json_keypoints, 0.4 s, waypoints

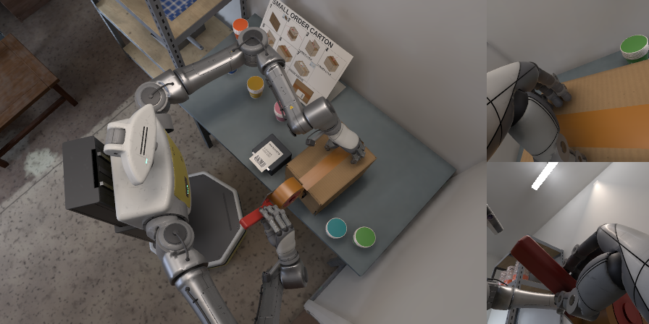R 363 -198 294, -37 93 -3, 33 16 93, 16, tips 16 32 133, 24 65 136, 7 64 135, -11 62 128. L 674 -47 219, 0 -2 -100, -80 60 -2, 77, tips 11 -4 134, 25 -98 135, 6 -98 135, -11 -98 131. Base. Camera 336 -388 1374, 0 32 -95, 97 -21 -7
{"right": {"points": [407.1, -309.6, 297.8, 357.2, -200.9, 277.0, 369.3, -195.0, 310.9], "thumb": [15.6, 32.0, 133.5], "index": [24.4, 65.4, 135.8], "middle": [7.0, 63.9, 134.8], "ring": [-11.4, 61.8, 128.5]}, "left": {"points": [673.2, -44.0, 338.9, 634.6, -17.8, 218.1, 712.5, -75.9, 219.8], "thumb": [11.0, -4.3, 133.9], "index": [24.7, -97.6, 135.3], "middle": [6.1, -97.8, 135.0], "ring": [-11.5, -98.0, 131.2]}, "base": [0.0, 0.0, 0.000]}

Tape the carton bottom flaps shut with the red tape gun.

{"right": {"points": [454.3, -288.1, 342.6, 404.3, -179.4, 327.9, 416.0, -173.8, 345.2], "thumb": [7.4, 62.8, 121.6], "index": [22.4, 46.5, 127.8], "middle": [6.9, 57.4, 131.9], "ring": [-11.1, 59.4, 127.2]}, "left": {"points": [671.2, -42.5, 329.7, 633.9, -17.6, 208.3, 712.4, -74.9, 211.3], "thumb": [11.2, -4.9, 134.4], "index": [24.6, -97.8, 135.3], "middle": [6.4, -97.3, 134.8], "ring": [-11.5, -98.1, 131.2]}, "base": [-0.3, 0.1, 0.000]}
